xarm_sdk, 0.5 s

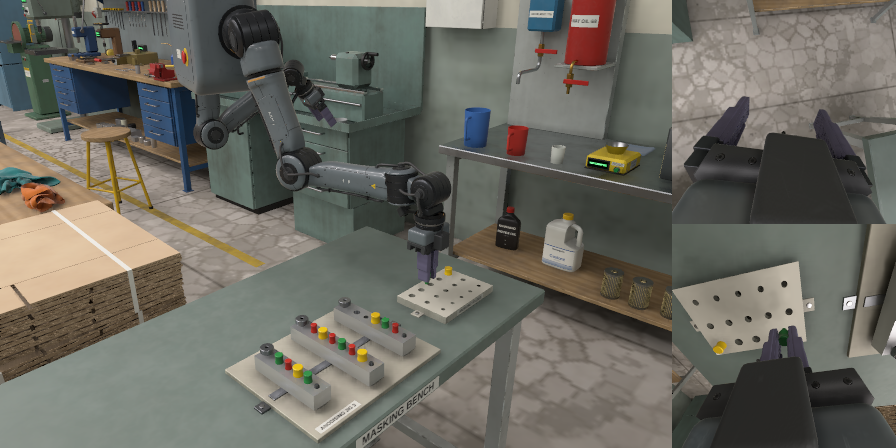R 281 -664 904, 1 0 -100, -95 -32 -1, 14. L 430 202 1084, 56 0 -83, 0 -100 0, 94. Base. Camera -405 -1616 1526, 40 83 -39, 90 -44 -2
right.set_servo_cartesian([281.0, -663.8, 904.0, -179.7, -0.1, -71.3])
right.set_gripper_position(124)
left.set_servo_cartesian([429.8, 201.9, 1084.4, -179.9, -34.4, 0.2])
left.set_gripper_position(850)
base.move(0.0, 0.0, 0.0)

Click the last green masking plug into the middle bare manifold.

right.set_servo_cartesian([143.8, -698.6, 903.7, -179.9, -0.1, -71.2])
right.set_gripper_position(0)
left.set_servo_cartesian([429.7, 202.1, 1084.5, -179.9, -34.4, 0.2])
base.move(-0.1, 0.0, 0.0)
